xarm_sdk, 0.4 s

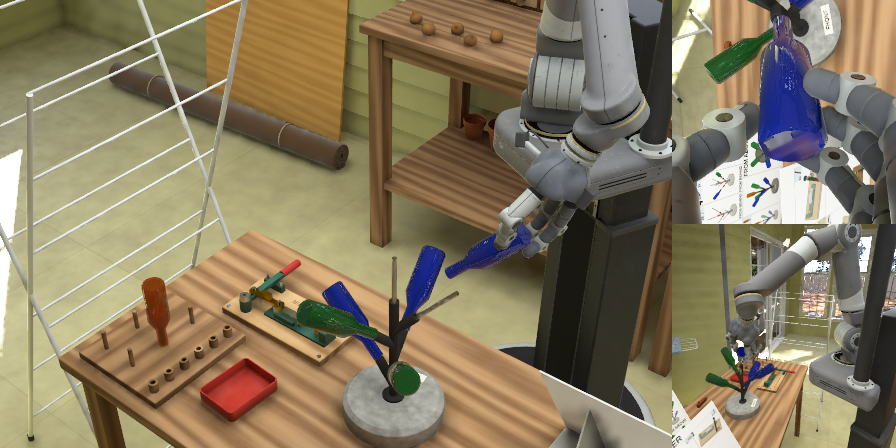R 371 343 444, 46 -18 -87, -86 -36 -38, 39, tips 0 -27 175, 30 22 176, 0 35 179, -30 17 176. Base. Camera 1116 1429 1388, -30 -76 -58, -92 38 -3
arm.set_servo_cartesian([370.6, 342.8, 444.4, -156.7, -18.4, -75.2])
arm.set_gripper_position(217)
arm.move_thumb(0.0, -27.2, 174.7)
arm.move_index(30.3, 21.9, 176.5)
arm.move_middle(0.0, 35.0, 178.8)
arm.move_ring(-30.3, 17.4, 175.5)
base.move(0.0, 0.0, 0.0)

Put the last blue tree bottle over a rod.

arm.set_servo_cartesian([350.8, 372.3, 430.6, -159.6, -21.2, -66.7])
arm.set_gripper_position(137)
arm.move_thumb(0.0, -1.1, 164.6)
arm.move_index(30.3, 9.5, 172.0)
arm.move_middle(0.0, 4.6, 169.3)
arm.move_ring(-30.3, 13.2, 173.7)
base.move(0.3, 0.0, 0.0)
